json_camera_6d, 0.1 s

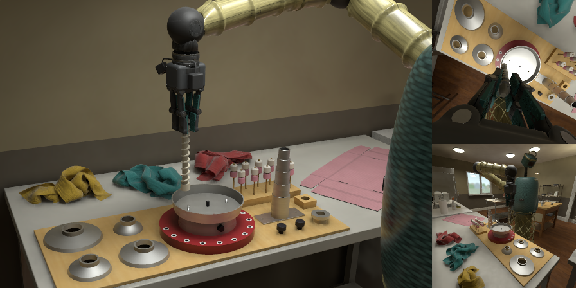R -75 -50 1327, -3 94 33, 78 -18 60, 18. Base. Camera 715, 3 -94 -33
{"arm": {"position": [-0.075, -0.050, 1.327], "rotation": [-0.628, -0.273, 0.729, 0.778, -0.184, 0.601], "gripper": 0.018}, "base": [0.000, 0.000, 0.000]}

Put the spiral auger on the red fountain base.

{"arm": {"position": [-0.044, -0.040, 1.360], "rotation": [-0.523, -0.292, 0.801, 0.852, -0.151, 0.501], "gripper": 0.010}, "base": [0.000, 0.000, 0.000]}
